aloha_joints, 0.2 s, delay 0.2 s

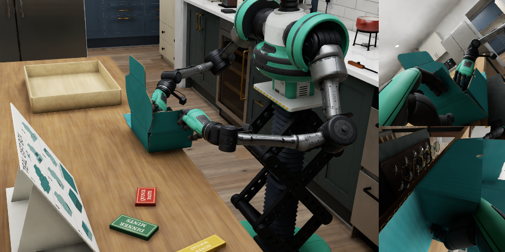R joints 19 42 -34 110 53 -37 -75, 522 -114 872, 77 0 -63, -1 100 -1, 0, tips 15 39 124, 21 52 126, 4 52 125, -12 50 120, -27 50 108. L joints 8 42 -8 99 124 -63 -82, 445 152 949, 21 -71 -67, -18 64 -74, 39, tips 15 -19 124, 24 -73 126, 6 -74 125, -10 -40 66, -21 -40 59. Torso joints 293. Base. Camera 930 1478 1552, -32 -87 -39, -94 34 2
[0.140, 0.728, -0.143, 1.730, 2.157, -1.091, -1.425, 0.41, 0.015, -0.019, 0.124, 0.024, -0.073, 0.126, 0.006, -0.074, 0.125, -0.010, -0.040, 0.066, -0.021, -0.040, 0.059, 0.323, 0.737, -0.588, 1.913, 0.917, -0.639, -1.314, 0.00, 0.015, 0.039, 0.124, 0.021, 0.052, 0.126, 0.004, 0.052, 0.125, -0.012, 0.050, 0.120, -0.027, 0.050, 0.108, 0.293, 0.000, 0.000, 0.000]

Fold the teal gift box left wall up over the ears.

[0.238, 0.718, -0.209, 1.690, 2.137, -1.147, -1.395, 0.42, 0.015, -0.019, 0.124, 0.024, -0.076, 0.125, 0.006, -0.074, 0.125, -0.010, -0.040, 0.066, -0.021, -0.040, 0.059, 0.318, 0.736, -0.592, 1.906, 0.916, -0.622, -1.328, 0.00, 0.016, 0.069, 0.109, 0.019, 0.025, 0.111, 0.004, 0.051, 0.125, -0.012, 0.048, 0.120, -0.027, 0.050, 0.108, 0.293, 0.000, 0.000, 0.000]
